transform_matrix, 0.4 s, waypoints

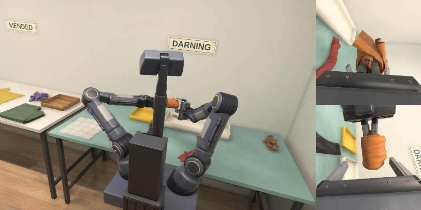R 464 0 314, 74 65 -17, 25 -2 97, 110. L 479 48 324, 63 -76 -18, 5 -19 98, 7. Base. Camera -789 -181 861, 89 22 -40, 28 -96 8
right matrix: -0.627 0.247 0.739 0.464 0.759 -0.021 0.651 0.000 0.176 0.969 -0.174 0.314; gripper: 0.110
left matrix: 0.775 0.047 0.630 0.479 0.626 -0.189 -0.757 0.048 0.083 0.981 -0.176 0.324; gripper: 0.007
base: 0.000 0.000 0.000

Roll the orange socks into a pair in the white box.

right matrix: -0.627 0.246 0.740 0.501 0.759 -0.021 0.651 0.035 0.175 0.969 -0.173 0.311
left matrix: 0.776 0.044 0.629 0.478 0.625 -0.190 -0.757 0.048 0.086 0.981 -0.175 0.324; gripper: 0.006
